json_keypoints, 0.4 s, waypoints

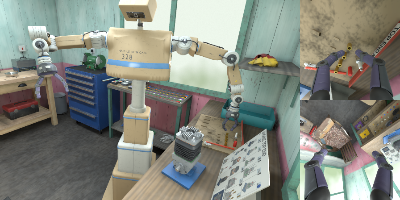R 404 -370 1212, 30 33 -89, -36 91 22, 120, tips 0 -68 146, 0 68 147. L 49 665 916, 0 -1 -100, -18 98 -1, 27, tips 0 22 146, 0 -22 147. Base. Camera 1174 189 1519, -93 -8 -36, -11 99 6
{"right": {"points": [367.6, -410.3, 1319.6, 428.9, -433.8, 1197.2, 379.3, -306.9, 1227.7], "thumb": [0.0, -68.4, 145.9], "index": [0.0, 67.7, 146.9]}, "left": {"points": [49.0, 665.6, 1036.4, 45.0, 688.0, 916.2, 53.3, 641.4, 916.6], "thumb": [0.0, 22.1, 145.8], "index": [0.0, -21.8, 146.6]}, "base": [0.0, 0.0, 0.000]}

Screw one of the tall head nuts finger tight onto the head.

{"right": {"points": [367.7, -410.9, 1319.1, 429.0, -434.1, 1196.8, 379.5, -307.3, 1227.4], "index": [0.0, 67.4, 147.0]}, "left": {"points": [47.0, 663.3, 1005.9, 43.4, 686.6, 885.8, 51.6, 639.9, 885.9], "thumb": [0.0, 22.5, 145.9], "index": [0.0, -22.0, 146.7]}, "base": [0.1, 0.0, 0.000]}
